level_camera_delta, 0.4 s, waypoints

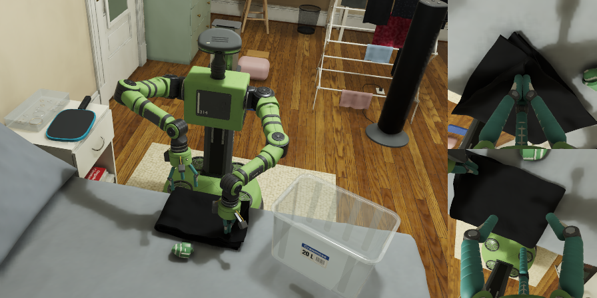R -90 1048 1206, 13 97 -22, -77 -4 -64, 89. L 85 1171 1095, 0 100 -1, -51 0 -86, 2. Camera 1222, 4 58 81, 100 -6 0

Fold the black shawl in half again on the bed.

R500500500 L497507502500500500498
